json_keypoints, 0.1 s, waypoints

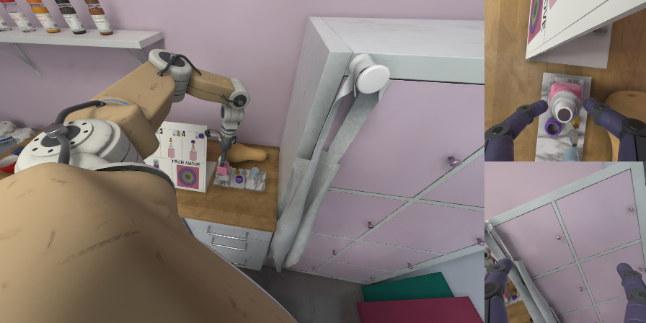R 334 -340 451, 78 63 -7, 55 -73 -40, 126, tips 0 -74 146, 0 74 147. L 346 510 130, -17 15 -98, 68 74 -1, 44, tips 0 31 146, 0 -29 146. Base. Head 49 47. Camera 66 60 672, 45 52 -73, 75 -66 0
{"right": {"points": [240.3, -414.8, 459.4, 293.2, -286.3, 480.4, 373.8, -393.0, 421.4], "thumb": [0.0, -74.4, 146.1], "index": [0.0, 73.6, 146.7]}, "left": {"points": [366.1, 493.0, 246.6, 367.6, 533.8, 129.3, 324.6, 487.0, 129.7], "thumb": [0.0, 30.8, 146.2], "index": [0.0, -29.4, 146.3]}, "base": [0.0, 0.0, 0.000], "head": [0.850, 0.815]}

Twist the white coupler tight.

{"right": {"points": [240.4, -414.6, 459.3, 293.2, -286.1, 480.3, 373.9, -392.7, 421.4]}, "left": {"points": [373.4, 505.3, 246.9, 353.5, 541.7, 130.0, 339.3, 480.5, 130.3], "thumb": [0.0, 30.8, 146.3], "index": [0.0, -27.9, 146.3]}, "base": [0.2, -0.5, -0.001], "head": [0.848, 0.814]}
